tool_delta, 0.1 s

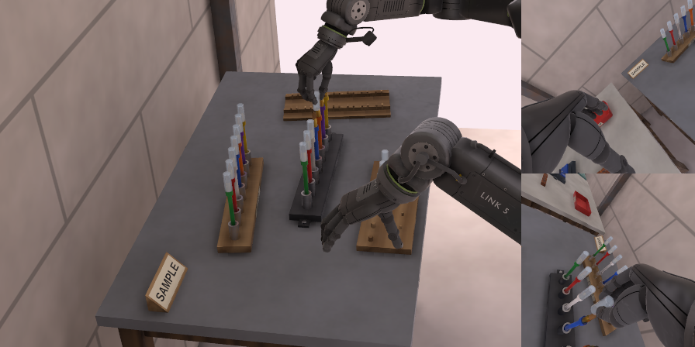R 39 913 1628, -4 100 -1, -81 -4 -59, 7, tips 13 31 104, 20 51 105, 4 49 105, -8 35 48, -18 35 43. L 80 812 1006, 0 100 0, 97 0 -22, 81, tips 13 10 103, 18 -89 104, 3 -90 105, -11 -90 102, -24 -88 86. Base. Camera 1929, -5 56 83, 100 9 0

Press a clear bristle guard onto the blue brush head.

R489502503500499500493t502515495i498490496m500493496r500500500l500499501 L500500500 B500500500
